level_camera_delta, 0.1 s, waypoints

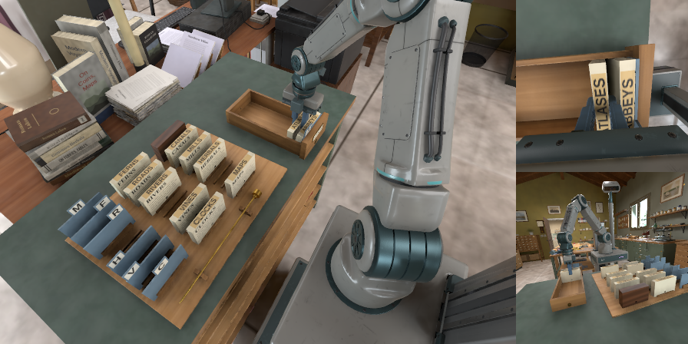R 122 628 651, 0 100 0, 84 0 -54, 20. Base. Camera 697, -1 81 59, 100 2 0

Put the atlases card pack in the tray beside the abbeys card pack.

R500501500501500500510 B500500500
